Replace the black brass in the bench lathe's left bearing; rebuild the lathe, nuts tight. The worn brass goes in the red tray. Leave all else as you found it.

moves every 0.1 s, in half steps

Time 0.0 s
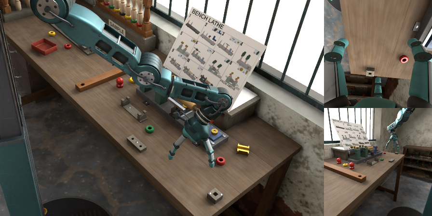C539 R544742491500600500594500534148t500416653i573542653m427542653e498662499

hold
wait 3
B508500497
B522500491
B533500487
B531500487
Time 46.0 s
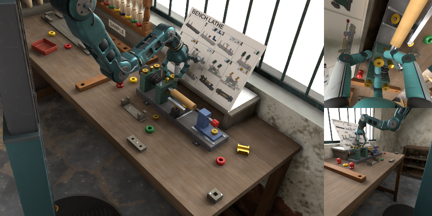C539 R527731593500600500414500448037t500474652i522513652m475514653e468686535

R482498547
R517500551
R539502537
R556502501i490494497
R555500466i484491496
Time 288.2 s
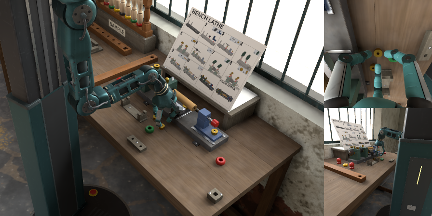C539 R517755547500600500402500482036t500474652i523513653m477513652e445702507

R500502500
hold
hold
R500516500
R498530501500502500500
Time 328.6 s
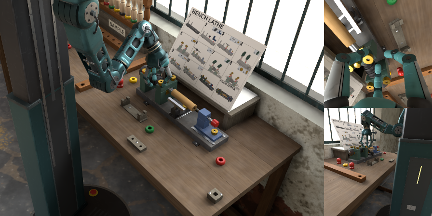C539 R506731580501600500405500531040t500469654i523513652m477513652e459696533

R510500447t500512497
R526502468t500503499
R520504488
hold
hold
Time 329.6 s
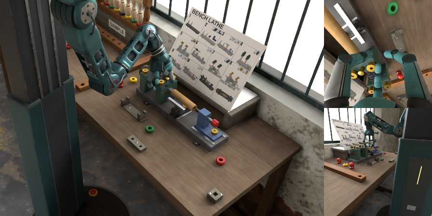C539 R511731575499600499405499530035t500474652i523513652m478512652e460697530

R536496552
R524496562m498501501
R487506543
R456504513
R447496473
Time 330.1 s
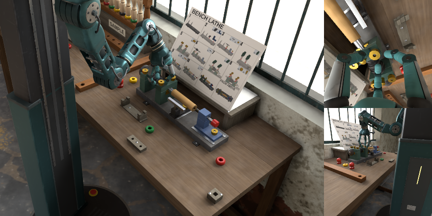C539 R510731585501600500405501531042t500465654i523513652m476514653e461695536

R458498445t500505499
R491500440t500513498
R534500459
R559502494t500501500
R555504526
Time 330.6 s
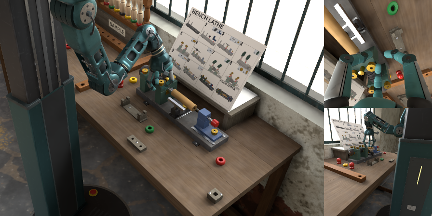C539 R511731575499600500405499530035t500475652i523513652m477513652e460697530

R536498552
R522498562
R485506542m503498499
R455504511
R447498473
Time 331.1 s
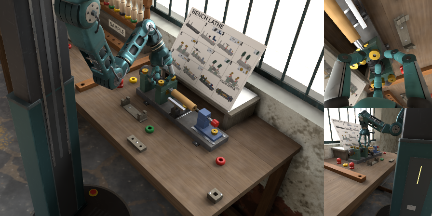C539 R510731584501600500405501531042t500465655i523513652m477513653e461695536

R458498447
R492500442t500512497
R532500460
R559504494t500501500
R555504526
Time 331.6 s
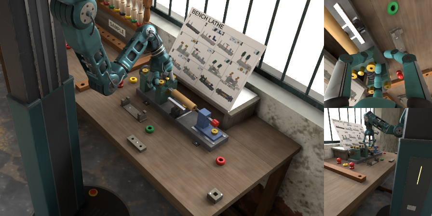C539 R511731575498600499404498530034t500475652i523513652m479512651e460697530

R535498550
R522498562
R485506542
R455504511
R445498474
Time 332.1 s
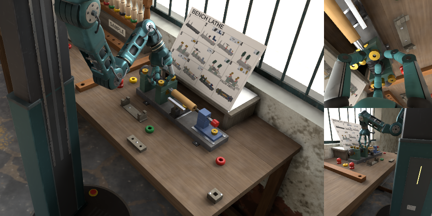C539 R511731585501600500405500531040t500469654i523513652m477513653e461695536

R458498447
R492500442t500512497
R532500460
R559502494t500501499
R555502526t500499500
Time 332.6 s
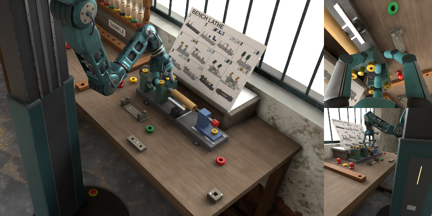C539 R511731575498600499404498530034t500475652i523513652m479512651e460697530

R536498552
R522498562
R485506542
R455504511
R447498475
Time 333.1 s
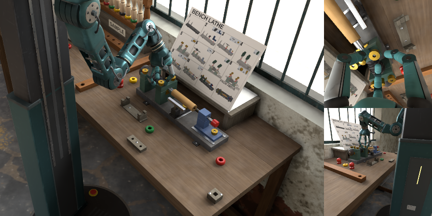C539 R511731585501600500405500531040t500469654i523513652m477513653e461695536

R458498447
R492500442t500512497
R532500460
R559502494t500501500
R555504526
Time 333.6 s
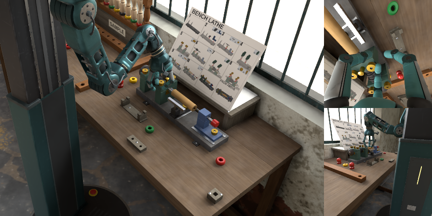C539 R511731575498600499404498530034t500475652i523513652m479512651e460697530

R536498552
R522498562
R485506542
R455504511
R447498473
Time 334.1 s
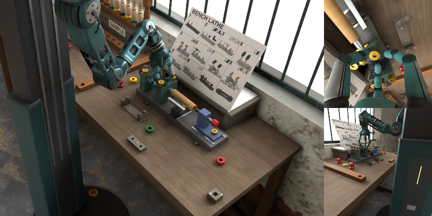C539 R510731584501600500405501531042t500466654i523513652m477513652e461695536

R456498448
R490500443t500512497
R534500459
R559504494t500501500
R555504526
